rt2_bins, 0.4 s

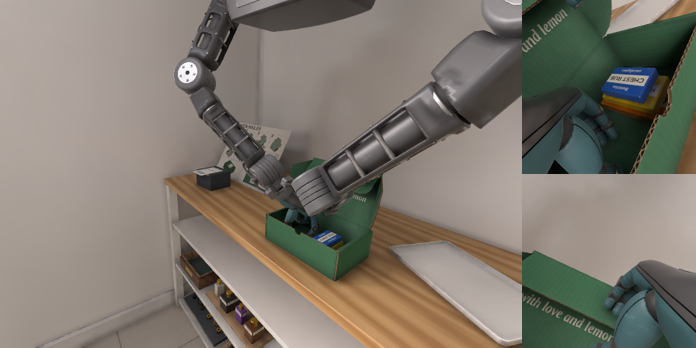R 73 -135 965, 69 21 -69, 71 -2 71, 45, tips 15 16 124, 21 78 126, 4 74 125, -12 80 122. L 33 -32 797, 0 -1 -100, -81 59 0, 30, tips 12 -23 124, 23 -68 125, 6 -69 125, -10 -41 65. Base. Camera -508 -445 1185, 65 71 -29, 74 -67 3

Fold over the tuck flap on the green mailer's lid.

0 128 128 128 128 128 128 131 128 128 128 128 128 128 128 130 129 128 127 128 128 127 131 128 129 128 176 128 128 128 128 128 128 128 128 128 128 128 128 128 128 128
